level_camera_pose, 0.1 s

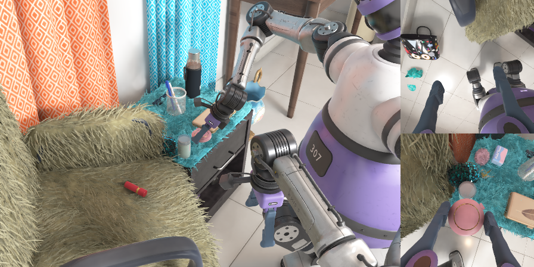R 40 921 1170, -45 87 20, 45 2 90, 68. L 160 725 612, 0 100 0, -19 0 98, 100. Camera 1054, 2 62 78, 100 -4 0
R510730542455587520545502590068 L540681403500600500481500598100

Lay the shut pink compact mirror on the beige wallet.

R514731557458587526554501584058
